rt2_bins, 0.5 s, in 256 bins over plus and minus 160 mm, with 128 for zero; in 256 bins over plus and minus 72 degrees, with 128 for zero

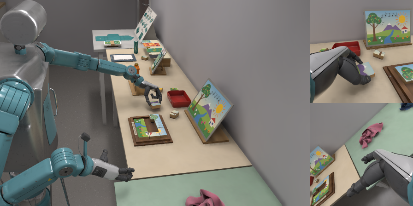R 386 -275 156, 44 82 -37, 71 -56 -41, 96, tips 15 -12 123, 21 106 124, 4 106 125. L 654 353 43, 11 -62 -78, -99 -17 0, 29, tips 15 -16 124, 15 -75 125, 6 -43 70. Base. Camera 319 -1123 842, 20 86 -47, 98 -21 3

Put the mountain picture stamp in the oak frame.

0 128 128 128 128 128 128 0 128 128 128 128 128 128 128 128 128 139 98 170 129 128 144 217 128 128 128 128 128 128 128 128 125 128 128 128
